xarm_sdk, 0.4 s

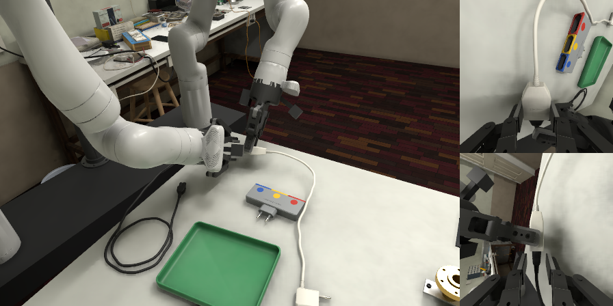R 360 141 57, -2 84 -54, 25 -52 -82, 30. L 389 185 62, 5 -60 -80, 35 -74 57, 39. Camera 796 -354 518, -54 61 -58, 78 62 -7
right.set_servo_cartesian([360.0, 141.2, 57.4, -123.5, -11.3, 8.7])
right.set_gripper_position(303)
left.set_servo_cartesian([389.5, 184.9, 61.7, 144.5, 9.9, 18.3])
left.set_gripper_position(386)

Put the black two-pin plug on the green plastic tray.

right.set_servo_cartesian([360.0, 141.2, 57.2, -123.5, -11.4, 8.7])
right.set_gripper_position(14)
left.set_servo_cartesian([389.5, 185.0, 62.1, 144.4, 9.9, 18.3])
left.set_gripper_position(289)
